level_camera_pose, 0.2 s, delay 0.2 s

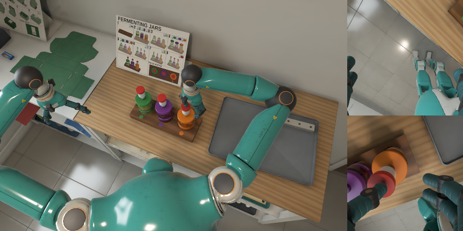R 20 858 468, 0 100 0, 70 0 -71, 47, tips 0 -33 145, 12 31 146, -12 32 146. L -453 747 398, 0 100 0, 98 0 19, 126, tips 0 75 145, 12 -74 147, -12 -74 147. Base. Camera 1088, -6 89 46, 100 7 0
R505715367500600500570500429047t500500500i500500500m500500500 L387687350500600500598500519126t500500500i500500500m500500500 B500500500

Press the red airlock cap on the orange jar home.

R505718367501600499570499429047
